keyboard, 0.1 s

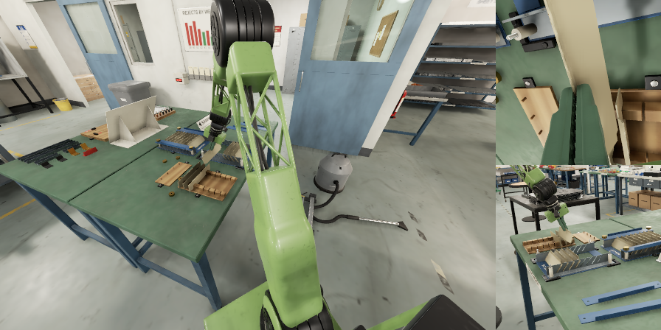R -220 517 837, -34 93 12, 87 37 -33, 1. Base. Camera 628, 0 60 80, 100 0 0

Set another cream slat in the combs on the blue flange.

> d2 f1 w23 k1 l3 x1
